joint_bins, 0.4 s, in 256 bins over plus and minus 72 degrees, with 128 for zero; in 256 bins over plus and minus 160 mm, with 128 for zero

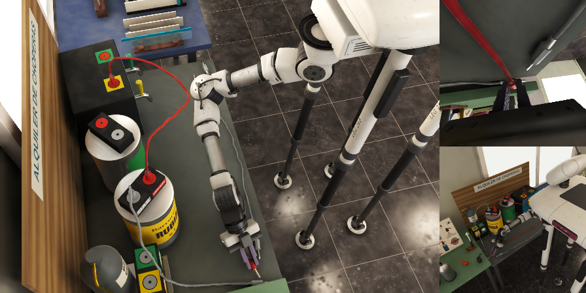R joints 26 61 -108 110 -107 40 -23, 521 406 36, -18 70 -69, -97 -25 0, 15. Torso joints 665. Base. Camera 708 740 1305, -13 -51 -85, -97 24 0

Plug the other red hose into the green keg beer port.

136 138 138 148 128 137 145 0 128 128 128 128
